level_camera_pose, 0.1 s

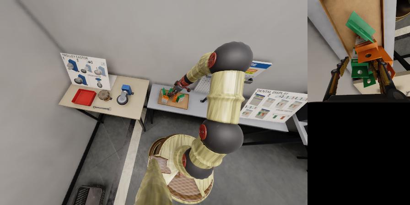R 175 846 513, -30 94 16, -46 0 -89, 68. Base. Camera 941, 0 90 43, 100 0 0
R544712378470594516454500411068 B500500500

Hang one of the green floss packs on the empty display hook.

R544712378470594516454500411054
